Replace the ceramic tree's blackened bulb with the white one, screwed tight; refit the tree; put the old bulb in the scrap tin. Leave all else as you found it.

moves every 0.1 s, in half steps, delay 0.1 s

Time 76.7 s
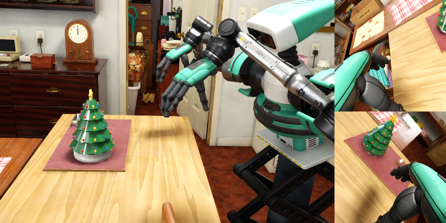C520 R509575546500600499406500467096t515488623i521606624m504606625r487607622l472604602e542575624 L512569446499600500595501532096t515512623i521394624m504394625r487393622l472396602e590555395

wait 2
Li501500500r500511501l500502501
Li502500500m501500500r500542494l502524507
Li502500500m502500500r502563467l506554496
Lr503549448l507560468
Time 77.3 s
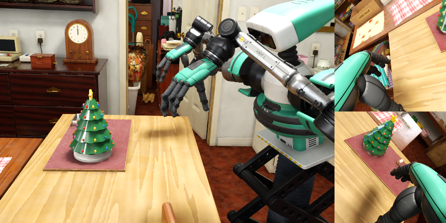C520 R509575546500600499406500467096t515488623i521606624m504606625r487607622l472604602e542575624 L512569446499600500595501532096t515512623i523395624m505394625r487425619l473413608e590555395

Lr502521458l504536455
Ll501509466
Ll500500487
Lr500499495l501500495
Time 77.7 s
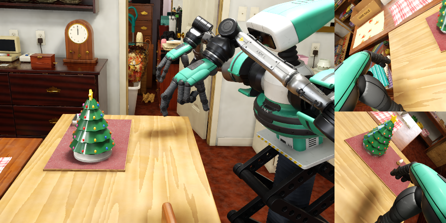C520 R509575546500600499406500467096t515488623i521606624m504606625r487607622l472604602e542575624 L512569446499600500595501532096t515512623i523394624m506394625r490461570l478462564e590555395

Rt507504501i500503499m500501500 Lr500500498l501500498
Rt537527501i501509496m500509499r500504499 Lr500500498
Rt557557487i503525486m500522495r499513495l497504497 Lr500499499l500499499
Rt548581466i505530479m500538483r497528485l494509493 Lr500499499
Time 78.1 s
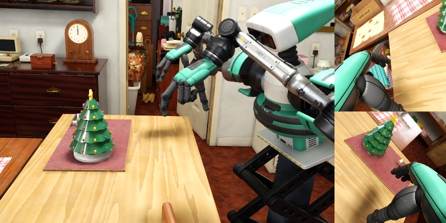C520 R509575546500600499406500467093t541503625i522611622m504613625r487609621l472605602e542575624 L512569446499600500595501532096t515512623i523394624m506394625r490461567l479462561e590555395

Rt508585454i504527478m500534480r496530480l490516486
Rt485558465m501520484r496520485l491516485
Rt480528484m501508492r498509491l494510489
Rt489509496r499504495
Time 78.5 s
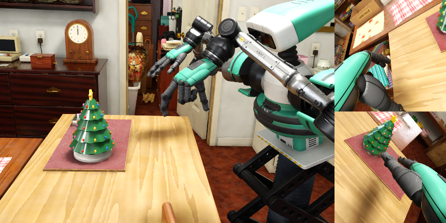C520 R509575546500600499406500467033t565597578i526640601m504651604r483642601l462620589e542575624 L512569446499600500595501532096t515512623i523394624m506394625r490460566l479461560e590555395

Rt492504499i501503496l499503496
R502492500t495503499l499503497e502494500 L502490500e490508501
R504474502500500502500t499501499e504480498 L504472502500500502500e483514509
R504456502t499501499l499502497e506464498 L504456502e481508517
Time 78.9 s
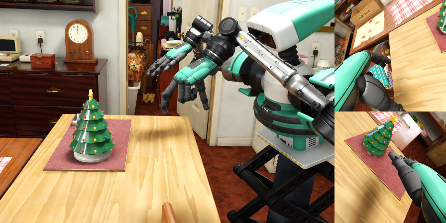C520 R509573546500600499406500467029t556603575i526641600m505653602r482644597l460622587e542574624 L512567446499600500595501532096t515512623i523394624m506394625r490460566l479461560e589556396

R504448500t501500499e506456496 L504448502e481500521
R502454500t499501499l500500499e506456496 L502454500498500500500e483498523
R498466498e510462499 L498468500e485502523
R494484498500500498500e508478498 L494486500500500498500e485516523
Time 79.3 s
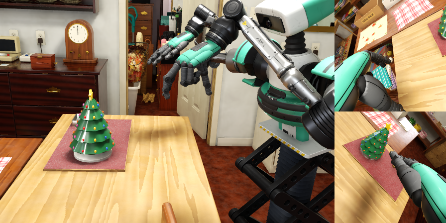C520 R510563546499600499406499467028t556604574i527641600m505653602r482645597l460623585e543566623 L513557446498600500595502532096t515512623i523394624m506394625r490460566l479461560e585556400

R496498498e502494498 L494500498e485522517
R498504500
hold
hold
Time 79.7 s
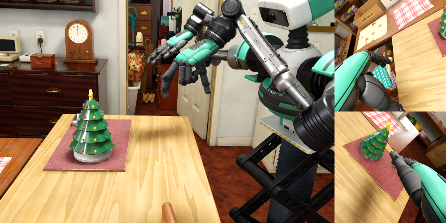C520 R509563546500600499406500467028t556604574i527641600m505653602r482645597l460623585e544564623 L512557446499600501595500533096t515512623i523394624m506394625r490460566l479461560e583560403

hold
B501500497
B504498488
B508496475
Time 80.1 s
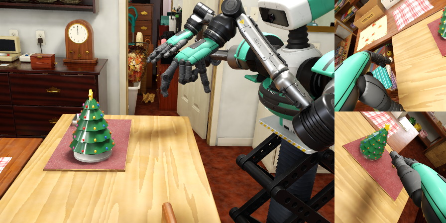C520 R509562547500600499405500468028t556604574i527641600m505653602r482645597l460623585e544563623 L512556447499600500595501532096t515512623i523394624m506394625r490460566l479461560e582559403

B513493461
B517491449
B520489440
B522488432
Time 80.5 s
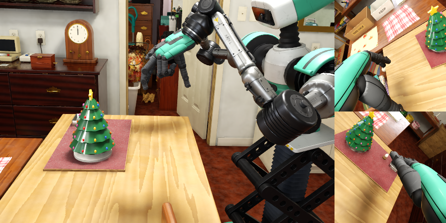C520 R506562562500600499402500480028t556604574i527641600m505653602r482645597l460623585e550563632 L497556463499600501598501520096t515512623i523394624m506394625r490460566l479461560e564559409

B523487427
B524486424
B524486424
B524487426
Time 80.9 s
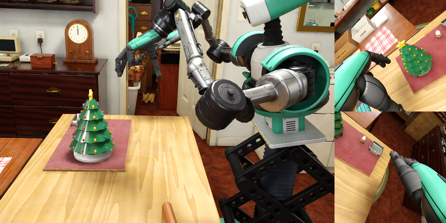C520 R507562588500600499400500501028t556604574i527641600m505653602r482645597l460623585e564563647 L476556494499600501600501498096t515512623i523394624m506394625r490460566l479461560e532559426

B522488431
B520489439
B517491449
B513493460
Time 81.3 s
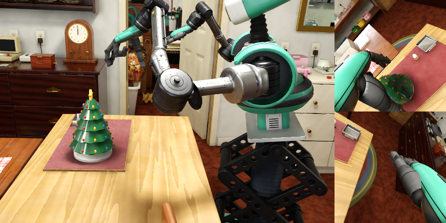C520 R512562612500600499402500520027t556604574i527641600m505653602r482645597l460623585e581563659 L464557525500600501598501479096t515512623i523394624m506394625r490460566l479461560e504559449

B508496473
B504498488
hold
hold
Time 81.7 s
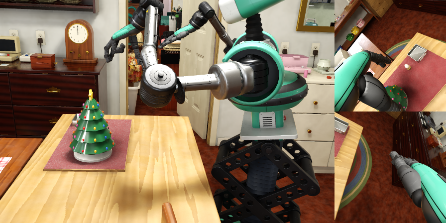C520 R515562619500600499404500527027t556604574i527641600m505653602r482645597l460623585e588563662 L461556536500600501596501473096t515512623i523394624m506394625r490460566l479461560e494559460

hold
hold
R496504494500498500500 L494502494t500498500i500505501m500502500
R493510482500494500500e496498500 L489504481500498502500t500493501i500510501m500507500e507492476
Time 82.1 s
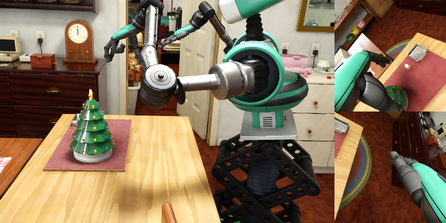C520 R515562619500600499404500527027t556604574i527641600m505653602r482645597l460623585e588563662 L461556535499600501596501473096t515512623i523395624m506394625r490460566l479461560e494559460

R484522463500488500500e488498499 L478508463500494504500t500488501i501514501m500512500e519482451
R477532449500482500500 L469512444502492506500t500486501i501512500m500512500e528482438
R468544432500478500500 L458516427502490506500t500489500i500511500m500512500e536494428
R463552422500474500500 L449520417502486508500t500490500i500511500m500512500
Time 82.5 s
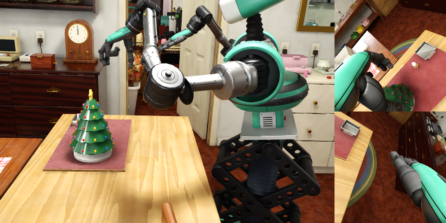C520 R511568611500600500401500517027t556604574i527641600m505653602r482645597l460623585e584564662 L456559526496600501597504477073t515498625i524411626m506407625r490460566l479461560e498557451

R461554415500470500500 L443522412501476510500t500488500i500512500m500512500
R461556413500470500500 L447522415501466510500t500488500i500512500m500512500
R461556413500470502500 L454518425500464508500t500489500i500505500m500512500
R461556415500470502500 L462514440500468508500t500492500i500504500m500505500
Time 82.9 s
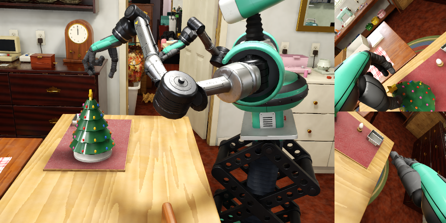C520 R503580593501600500400501495027t556604574i527641600m505653602r482645597l460623585e570573657 L444563508490599501599510496044t515484624i524426626m506423625r490460566l479461560e505558439

R461558415500472502500 L474510458500478506500t500498500m500504500
R459558415500472502500 L485506475500488504500t500501500m500501500
R459556413502470502500 L493502488500494502500t500494499i499504499m500505499r500500499l500500499
R461556413504470502500 Lt500498500i500501500m500501500
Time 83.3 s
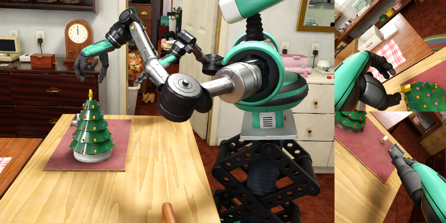C520 R494592574500600501403500474027t556604574i527641600m505653602r482645597l460623585e558581648 L438565500486599499599514510036t515480624i524429626m506428625r490460566l479461560e508559436

R461556415504470504500 Li500499500
R461556415504472504500
R461556415502472504500 Li500499500
R461556417502472504500 Lr500500501l500500501
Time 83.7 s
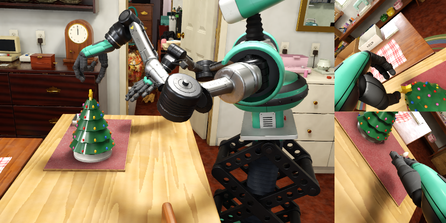C520 R486604556498600504411500454027t556604574i527641600m505653602r482645597l460623585e548587637 L438565500486599499598514511034t515477624i524429625m506429625r490460566l478461559e508559436

R466548430502474502500
R471538442502480502500
R480526461502486502500
R489516477500492502500
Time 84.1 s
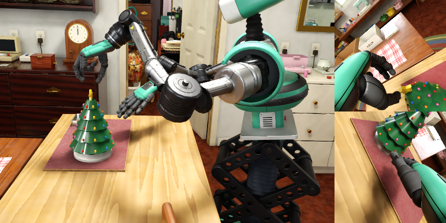C520 R479614541496600506421501439027t556604574i527641600m505653602r482645597l460623585e541590626 L438565500486599499598514511034t515478624i524429625m506429625r490460566l478461560e508559436

R494506492
R498502498
hold
hold
hold
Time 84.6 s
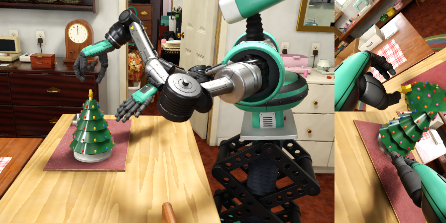C520 R478615540496600506422500437027t556604574i527641600m505653602r482645597l460623585e540591623 L438565500486599499598514511034t515478624i524429625m506429625r490460566l478461560e508559436

hold
R500498502
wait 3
L500506500t500495500i500505500m500505500
L500514502
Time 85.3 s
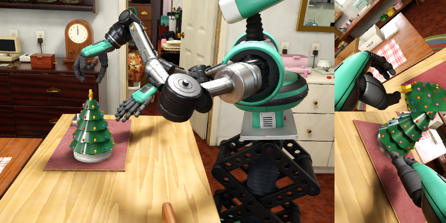C520 R478615540496600506422500437027t556604574i527641600m505653602r482645597l460623585e540591624 L438565500486599499598514511034t515478624i524429625m506429625r490460566l478461560e508559436

L500528502t500495500i500505500m500505500
L498538502t500495499m500502499r500500499l501500499
L500542502t501486496i499507498m500506497r500500497l501500497
L500540500t500498500i500502500m500501500r500500499l501500500e511504489
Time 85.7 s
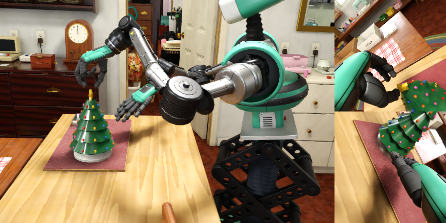C520 R478615540496600506422500437027t556604574i527641600m505653602r482645597l460623585e540591624 L438571500486599499598514511022t515471624i524434625m506435625r490460566l478461560e509561435

L500532500498500500500t500494498i500504499m500503499r500500499l500500499
L500520500t499507502i501497501m500497502r500500502l500500501
L502510500r500500501l500500501
hold
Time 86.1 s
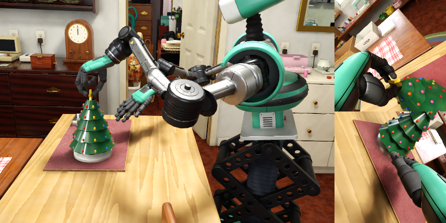C520 R478615540496600506422500437027t556604574i527641600m505653602r482645597l460623585e540591624 L438578501486599498598514510012t515465623i524438625m506438624r490460565l479461558e510562434

Li500499500
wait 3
L500498502
hold
hold
